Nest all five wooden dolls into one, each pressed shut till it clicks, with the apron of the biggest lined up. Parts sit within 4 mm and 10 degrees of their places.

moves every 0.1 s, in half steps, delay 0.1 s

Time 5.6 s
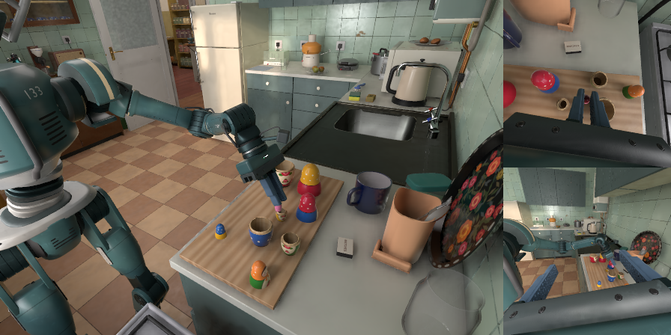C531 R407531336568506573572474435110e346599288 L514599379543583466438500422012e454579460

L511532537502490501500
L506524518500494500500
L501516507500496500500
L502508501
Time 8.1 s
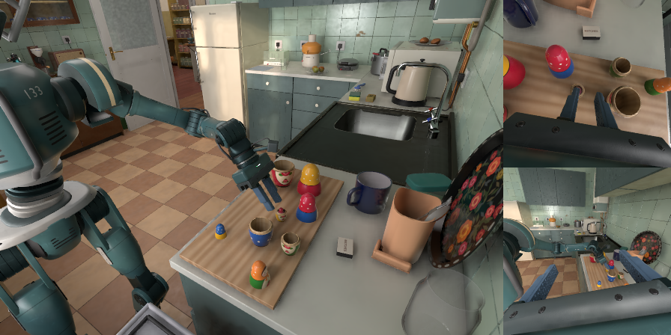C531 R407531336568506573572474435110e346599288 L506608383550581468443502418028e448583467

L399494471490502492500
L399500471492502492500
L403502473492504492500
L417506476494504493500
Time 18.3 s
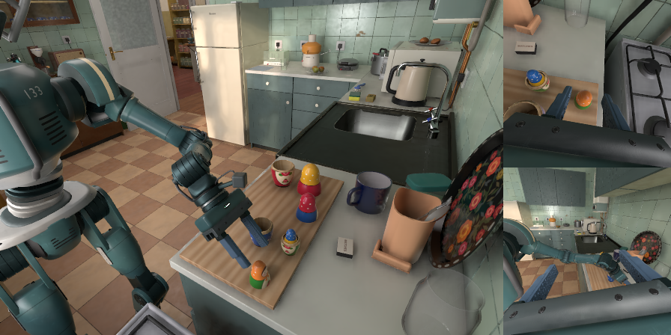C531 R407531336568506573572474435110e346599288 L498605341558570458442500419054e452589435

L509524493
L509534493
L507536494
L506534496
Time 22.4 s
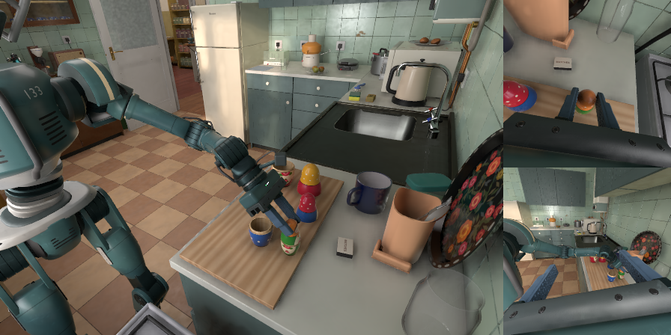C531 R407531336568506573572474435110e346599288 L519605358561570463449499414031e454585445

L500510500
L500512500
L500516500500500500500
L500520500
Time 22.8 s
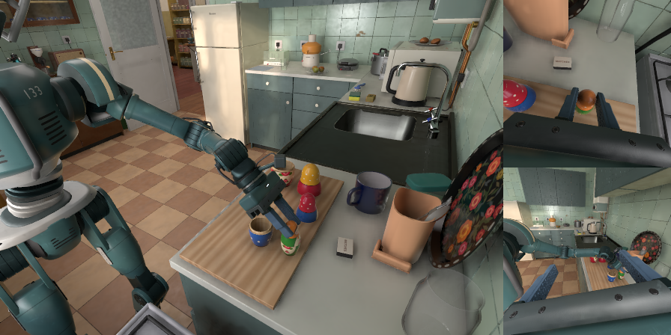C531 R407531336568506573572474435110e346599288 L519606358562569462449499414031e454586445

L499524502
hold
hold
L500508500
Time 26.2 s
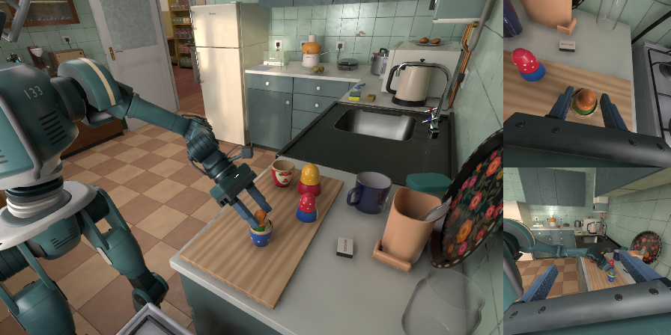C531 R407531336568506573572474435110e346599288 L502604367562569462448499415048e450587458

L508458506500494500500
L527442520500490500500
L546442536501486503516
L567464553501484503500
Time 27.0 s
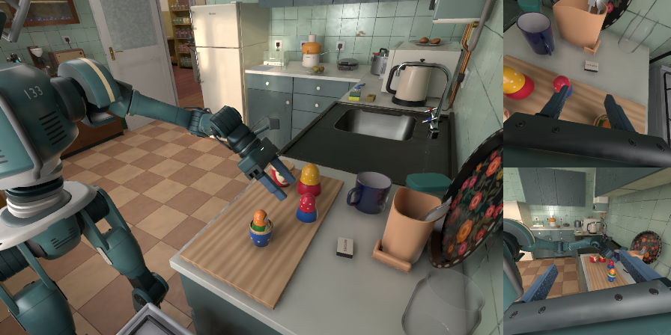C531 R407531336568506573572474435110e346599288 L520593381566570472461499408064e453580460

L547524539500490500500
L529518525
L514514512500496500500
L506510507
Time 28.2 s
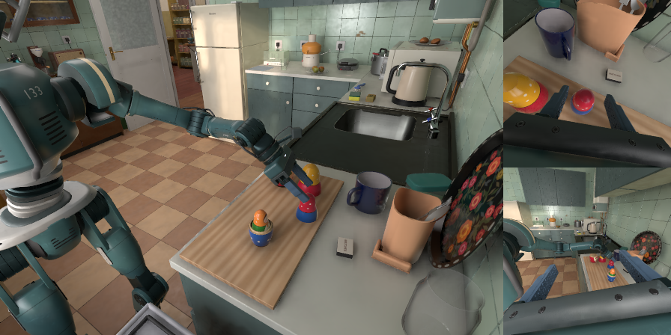C531 R407531336568506573572474435110e346599288 L534606390567571478469499405064e452582461

L508538497
L505530498
L503518499
hold
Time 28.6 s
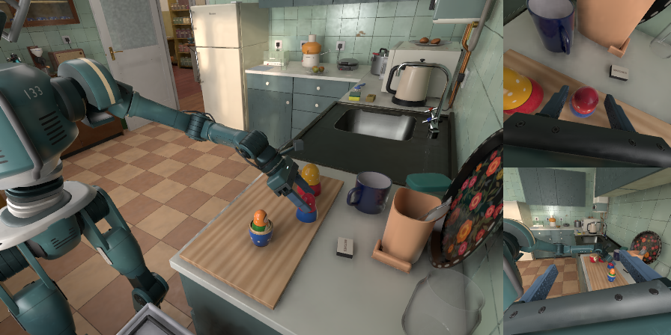C531 R407531336568506573572474435110e346599288 L535612389567571478469499405064e451584460

hold
L500498500502500501465
hold
L500500500
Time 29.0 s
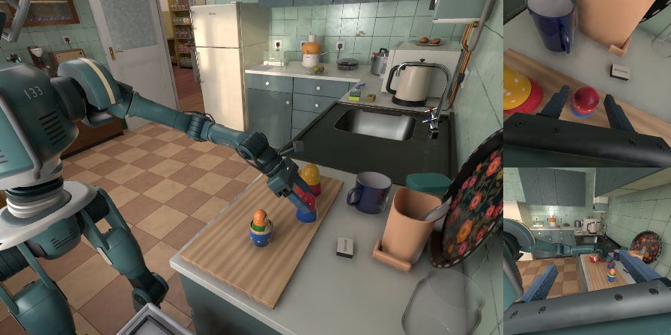C531 R407531336568506573572474435110e346599288 L535612389567571478469500405058e451584460

hold
hold
hold
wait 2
L498478499
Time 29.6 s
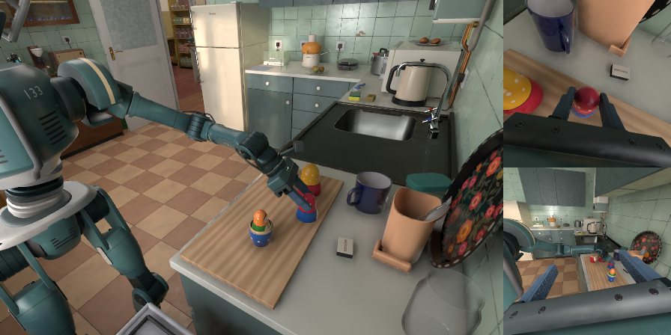C531 R407531336568506573572474435110e346599288 L535612389567571478469500405042e451584460

L493452495500502500500
L478426485501506498500
L460414471500508500500
L440420458500508500500
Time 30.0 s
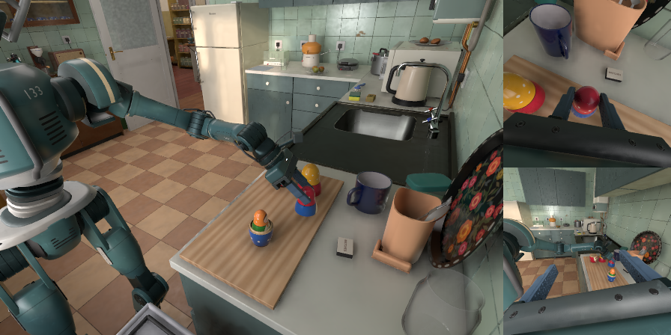C531 R407531336568506573572474435110e346599288 L532601387567571476466500406042e454580460

L426434448500508500500
L418452442500508500500
L416462442500508500500
L423472446500506500500
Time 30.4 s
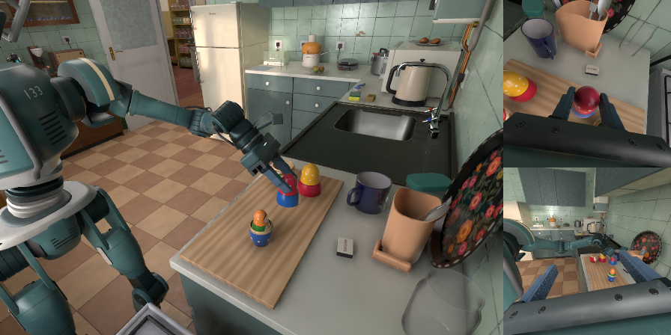C531 R407531336568506573572474435110e346599288 L515588376565571473461500408042e455579455

L436482456499506502500
L458494470
L475502483
L489504491500502500500
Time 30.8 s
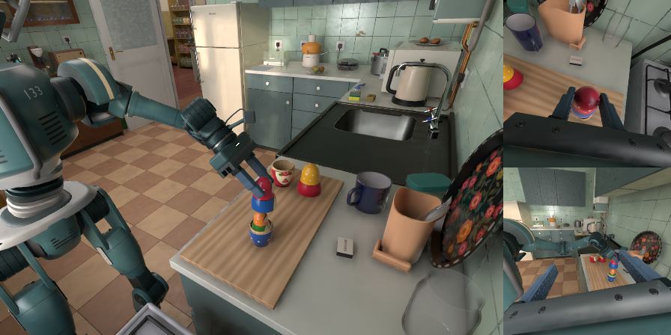C531 R407531336568506573572474435110e346599288 L503585368564571470458500409042e456580450

L495504496
hold
L500502500
hold
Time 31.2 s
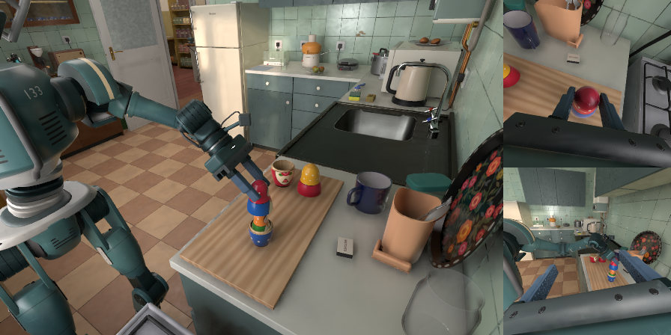C531 R407531336568506573572474435110e346599288 L502585367564571470457500410042e456581450

hold
L502514501
L502530501
L500544500
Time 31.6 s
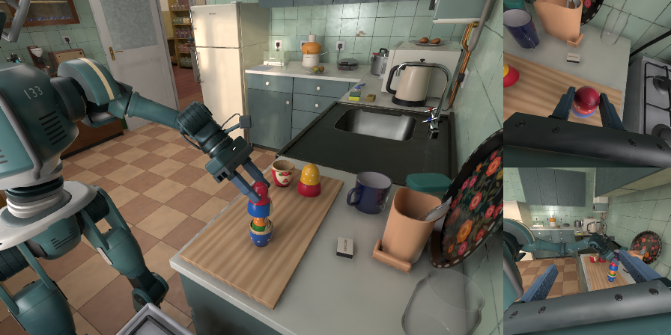C531 R407531336568506573572474435110e346599288 L502588367564571470457500410042e456581451

L500548500
L499542502
L500532500
L500520500
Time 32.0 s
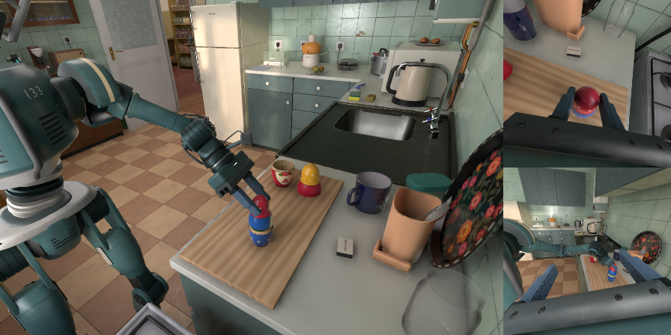C531 R407531336568506573572474435110e346599288 L502597367564571470457500410042e453585453

L498512499
L498510499
L500512500
L500512500
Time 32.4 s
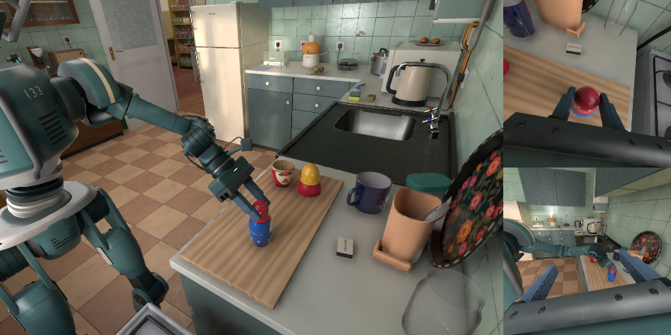C531 R407531336568506573572474435110e346599288 L502600367564571470457500410042e452586453

L500516500
L500522500
L500524500
hold
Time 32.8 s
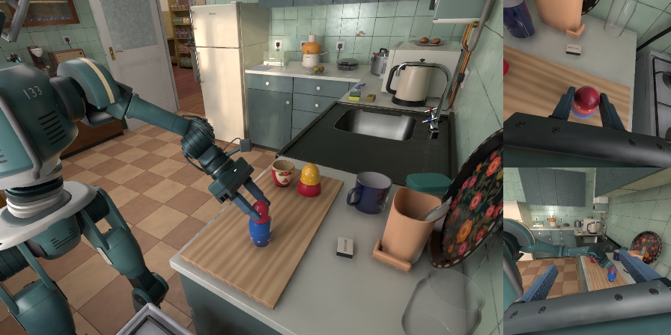C531 R407531336568506573572474435110e346599288 L502600367565569469457500410042e452586454

L500522500
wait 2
L500504500
L500486504
L507462520501496503500
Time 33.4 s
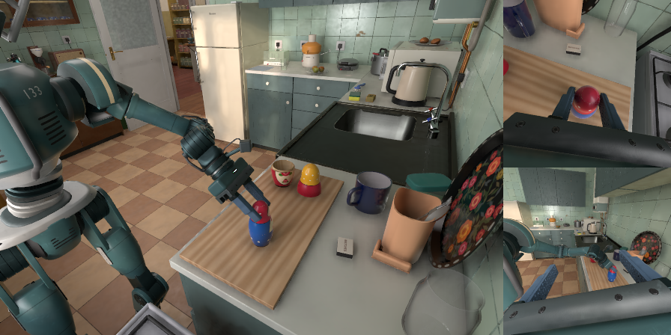C531 R407531336568506573572474435110e346599288 L502600367564571470457500410042e452586454

L515444543500492500500
L520446567501490498500
L528454585501488498500
L530462595500488500500
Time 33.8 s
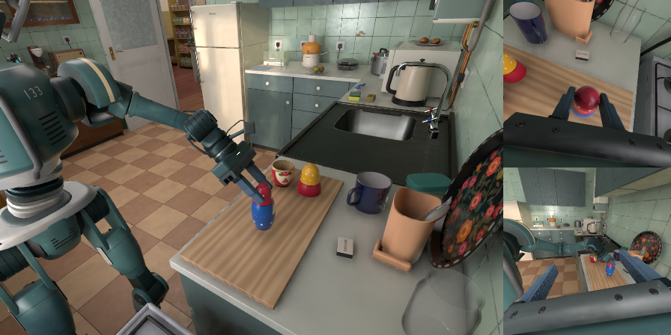C531 R407531336568506573572474435110e346599288 L505591376565571473461500408042e453582458

L529466597500488500500
L529468597501488498500
L529468597501486498500
L529468597500486500500
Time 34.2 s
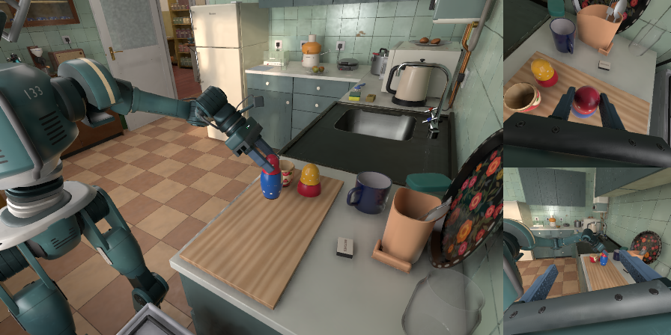C531 R407531336568506573572474435110e346599288 L512583399568570480471501404042e449572477

L529470597500488500500
L529476598501488498500
L528482594501488498500
L524494579501490498500
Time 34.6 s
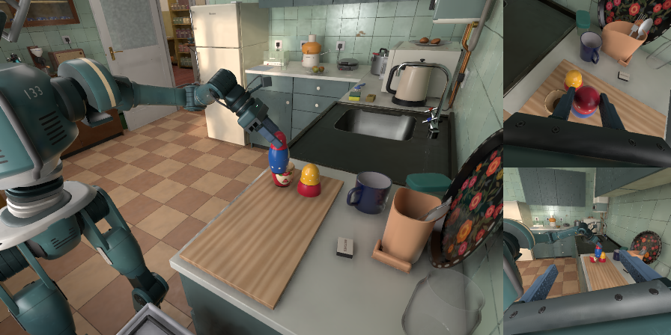C531 R407531336568506573572474435110e346599288 L519577420570570486480501402042e442561490

L519508560500492500500
L512516535500494500500
L504516517
L500510504501498498500
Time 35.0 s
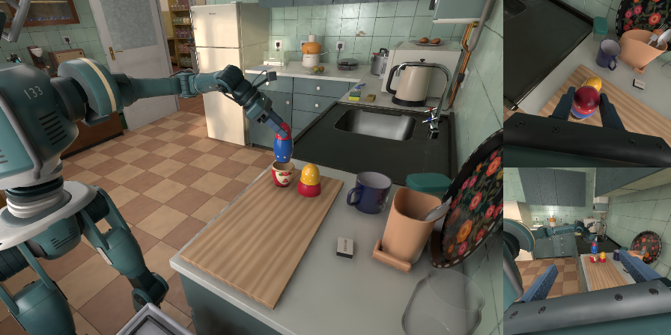C531 R407531336568506573572474435110e346599288 L522579431571570490485501401042e438555495

L499506502
hold
L500500500
hold
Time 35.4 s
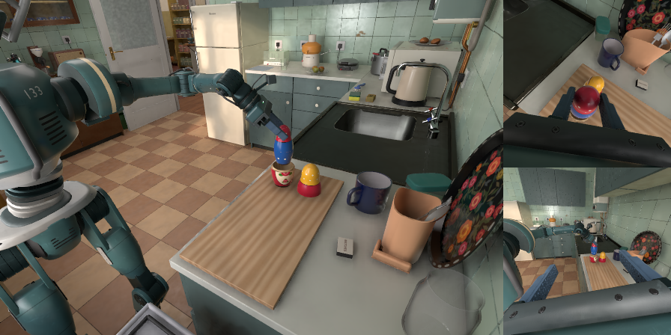C531 R407531336568506573572474435110e346599288 L522580431571569490485501401042e438555495

hold
L500514500499500502500
L500528500
L500538500
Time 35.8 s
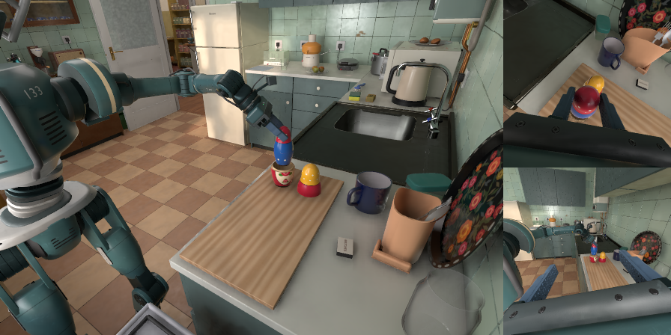C531 R407531336568506573572474435110e346599288 L522583431571570490485500401042e438555495

L498540499
L498540499
L500542500
L500542500
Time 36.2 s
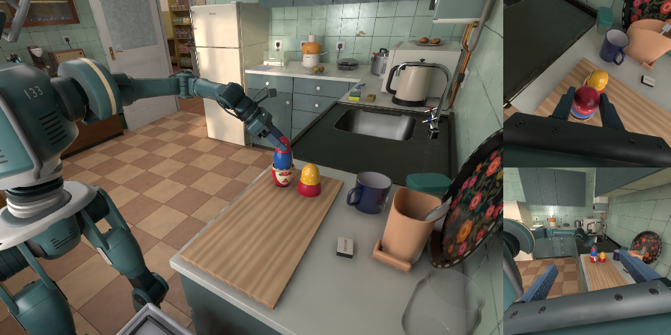C531 R407531336568506573572474435110e346599288 L522590431571570490485500401042e437556496

L500538500
L498528499
L498520499500500500516
L500510500
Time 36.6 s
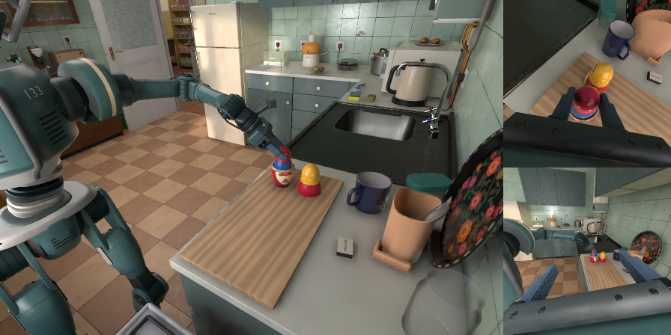C531 R407531336568506573572474435110e346599288 L522598431571570490485501401042e437559495

hold
hold
hold
hold
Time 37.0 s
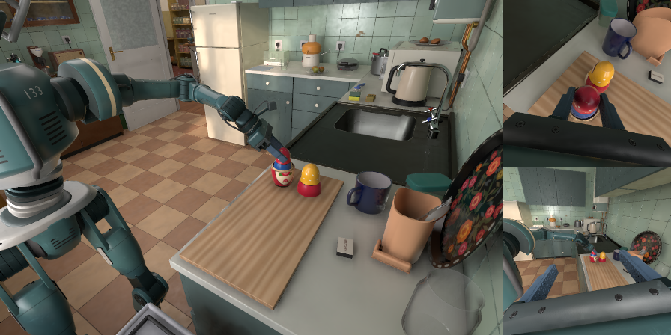C531 R407531336568506573572474435110e346599288 L523599431571570490485501401043e437559495

hold
hold
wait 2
L501488503499488502500
L503474503498476504500
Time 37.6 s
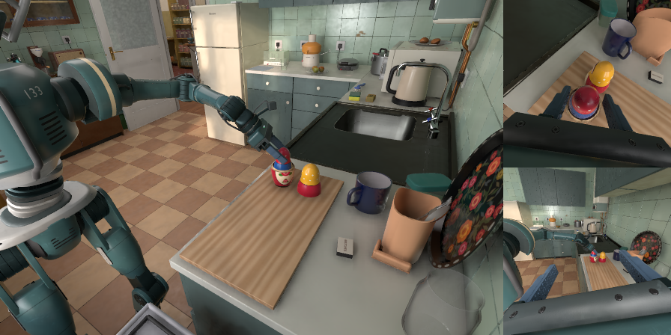C531 R407531336568506573572474435110e346599288 L523598431571570491486501401058e438560495

L507466499498468504500
L510464496499464502512
L516468492499462502500
L521474487498462504500
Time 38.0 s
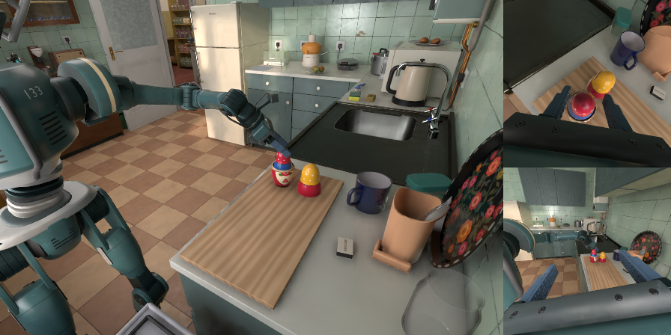C531 R407531336568506573572474435110e346599288 L524591431569572507511499401065e444570484

L525482482498462504500e548518425
L528488479498460504500e547500428
L528492479499460502500e545486432
L528496479499462502500e542478435
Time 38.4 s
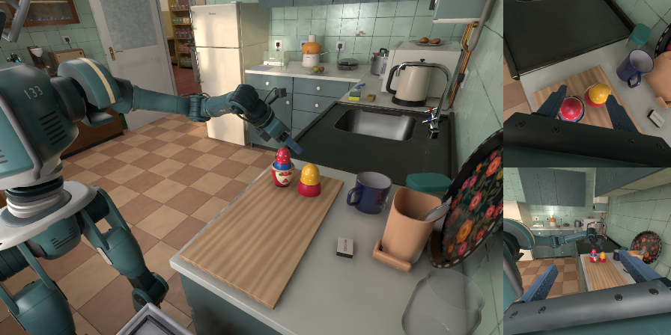C531 R407531336568506573572474435110e346599288 L529588427563574523536498407070e452572472

L528502479498462504500e537472435
L526506478498462504500e532474433
L524510478497462501500e530470432
L524514478497462501500e526468431
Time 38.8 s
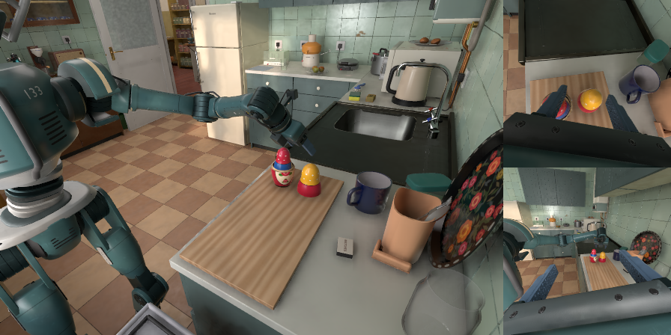C531 R407531336568506573572474435110e346599288 L535588423552576539561499421070e460567458

L522520483498464504500e519470432
L516526487498466504500e514476434
L509524493497472501500e510482450
L503520497497480501500e505488467
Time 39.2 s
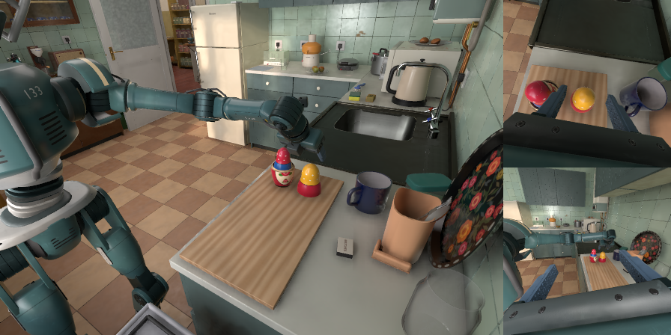C531 R407531336568506573572474435110e346599288 L539593418537578551582499443070e465559440

L500512500500488500500e502490484
L498508499500494500500
hold
L500502500
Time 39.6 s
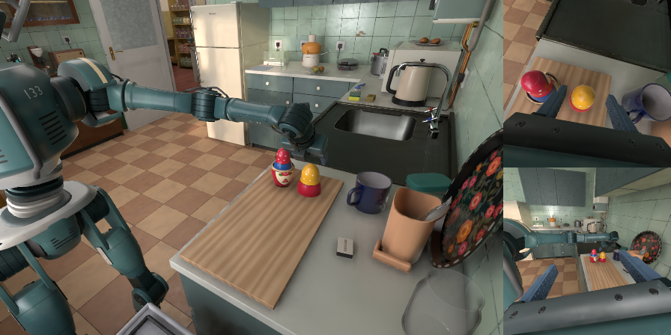C531 R407531336568506573572474435110e346599288 L540595418532578554586499450070e465558438

hold
hold
L501514503
L501528507e503498503
L503538508e502494505
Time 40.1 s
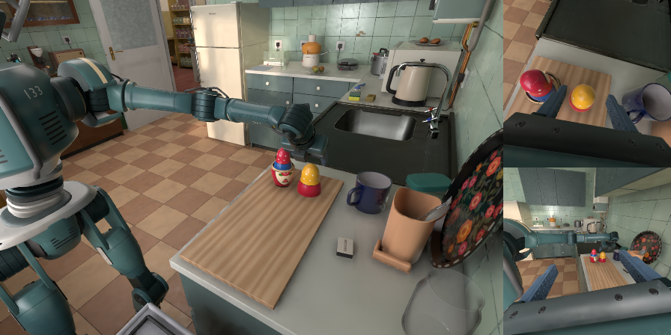C531 R407531336568506573572474435110e346599288 L540596418532578554586499449070e465559438

L505536509e501498503
L503540508e500506500
L503540508e499514497
L504534506
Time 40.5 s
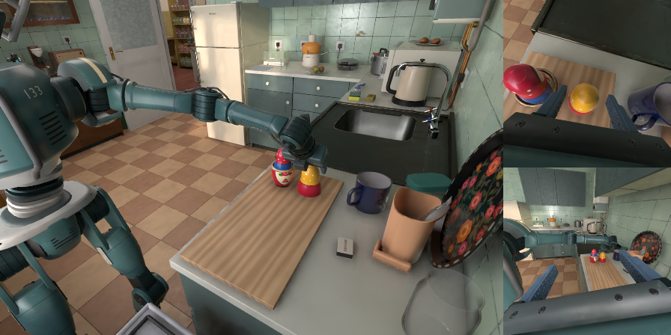C531 R407531336568506573572474435110e346599288 L541606420532578554586499450070e465559438

L503524503
L502512501
hold
L500500500
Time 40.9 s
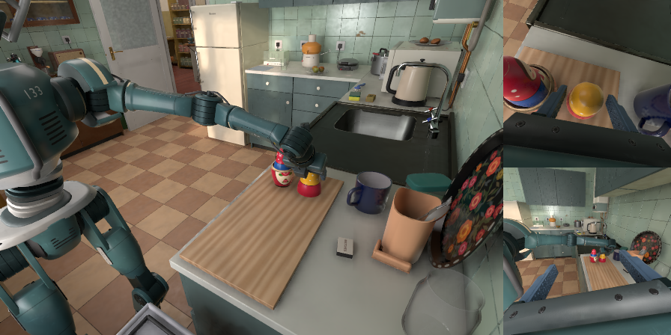C531 R407531336568506573572474435110e346599288 L541610421532578554586499449070e465561438

L500500500500500500471
hold
hold
hold
hold
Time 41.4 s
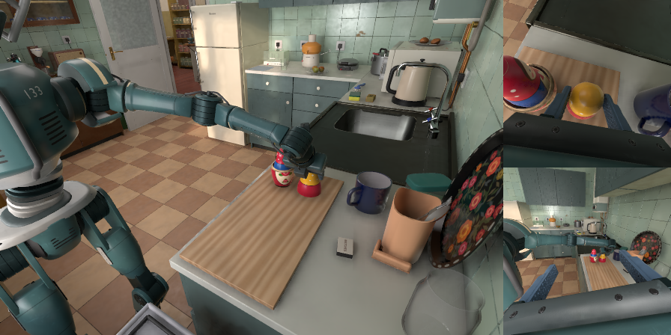C531 R407531336568506573572474435110e346599288 L541610421532578554586499449054e465561438

hold
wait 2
L501490498500512500500
L503482497500524500500
L504474500500530500500
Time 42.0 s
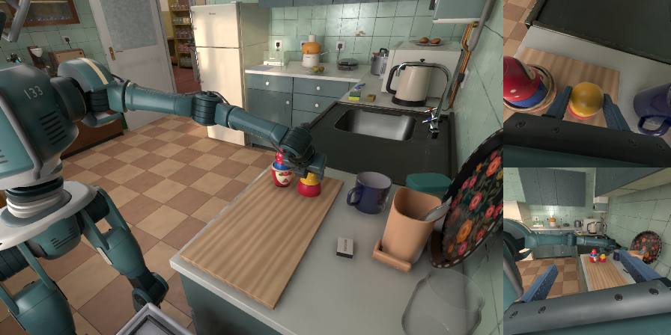C531 R408531336568506573572474435110e346599288 L541609421535578552583499444054e465560442

L503470497500534500500
L504468495500538500500
L504470495500538500500
L504470495500536500500
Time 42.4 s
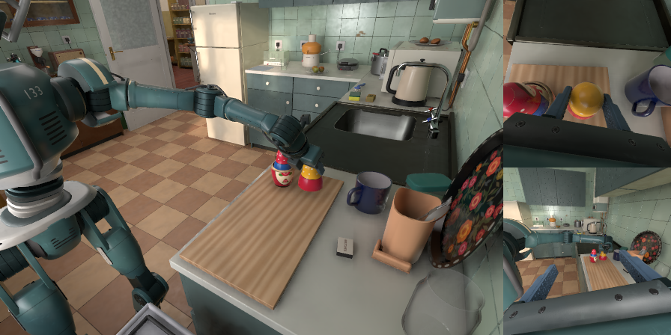C531 R407531336568506573572474435110e346599288 L542602420548578541566499425054e463558453

L504470495499538502500
L504470495499538502500
L502470494500536500500
L502470494500536500500
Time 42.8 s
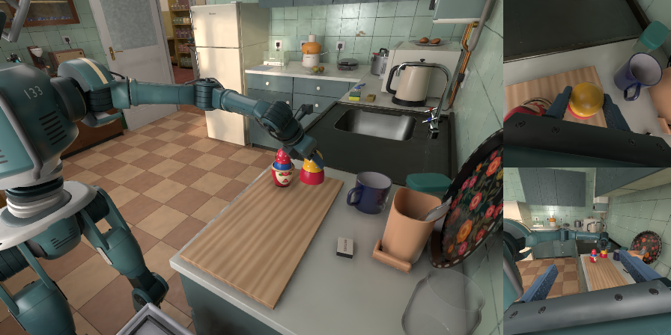C531 R407531336568506573572474435110e346599288 L543596419557578526542499409054e461555462

L502470496500538500500
L499470497500538500500
L497470497500536500500
L497470497500536500500
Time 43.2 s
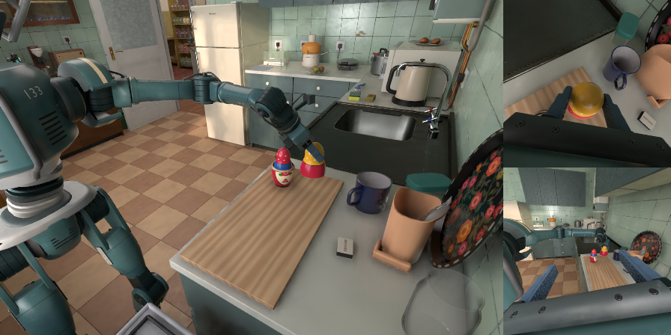C531 R407531336568506573572474435110e346599288 L543590418562578510516500401054e459553469

L496470498499538502500
L494470500497538501500
L491472501498536499500
L490472502500536500500
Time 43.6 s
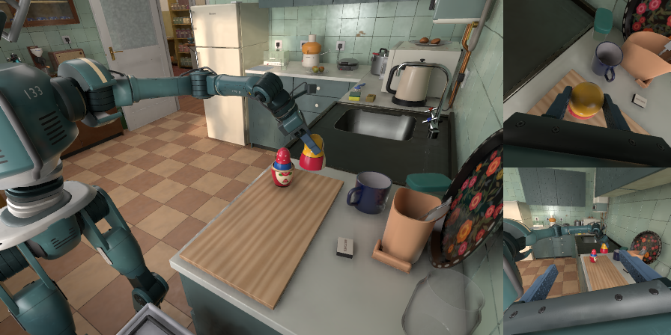C531 R407531336568506573572474435110e346599288 L542583418562578491488499401054e455551476

L490472504500538500500
L487474505500538500500
L482478506500536500500
L481480509500538500500
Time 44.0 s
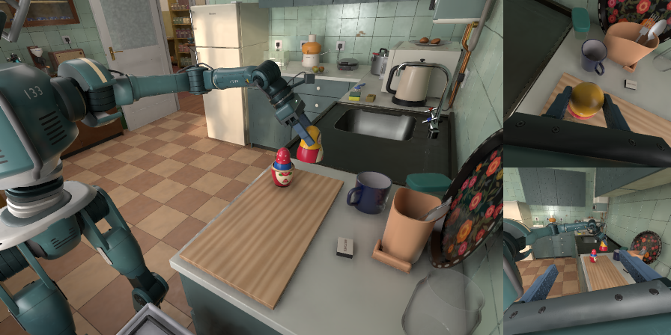C531 R407531336568506573572474435110e346599288 L539578419558578475461499408054e452549482

L478484511500538500500
L478486512501538498500
L477490514501538498500
L474492515500538500500
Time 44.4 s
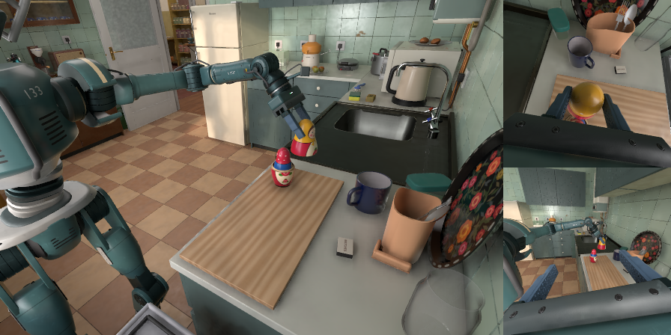C531 R407531336568506573572474435110e346599288 L535574421550577462440500420054e449548486

L472494516500536500500
L473496517500536500500
L473498517500538500500
L473500517500538500500
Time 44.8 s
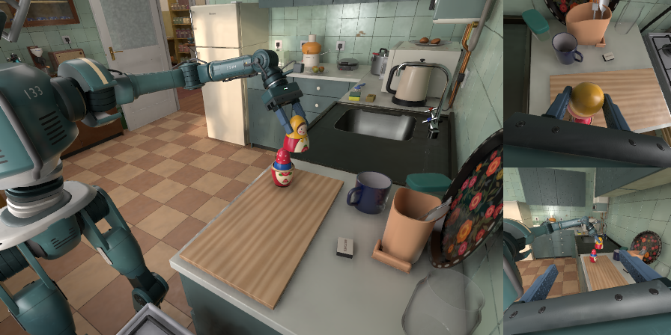C531 R407531336568506573572474435110e346599288 L529573424538577449420500440054e445547490

L472500516502538501500
L472502516500538500500
L474504515500536500500
L482508512500526500500
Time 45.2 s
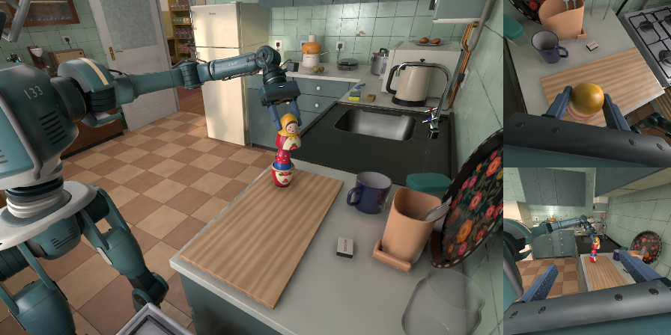C531 R407531336568506573572474435110e346599288 L523573428523577441407500464054e444547491

L489508506500518500500
L495506502500510500500
L498502499
L500502500502502501500
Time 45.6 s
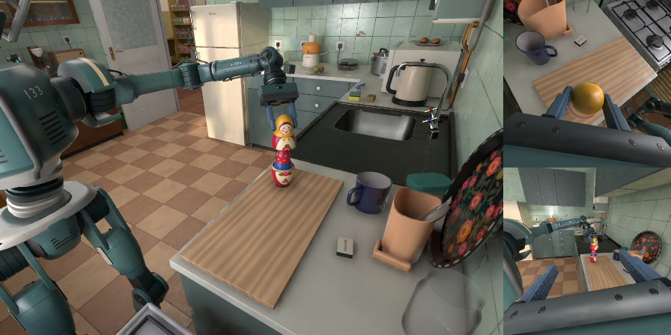C531 R407531336568506573572474435110e346599288 L521575429514577438402500479054e445547490

hold
hold
L500512500
L498528499
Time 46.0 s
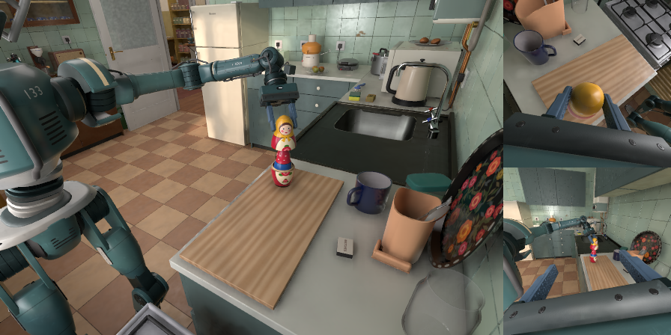C531 R407531336568506573572474435110e346599288 L521575429513578438402500480054e445548490

L498540499
L500546500
L500550500
L500550500
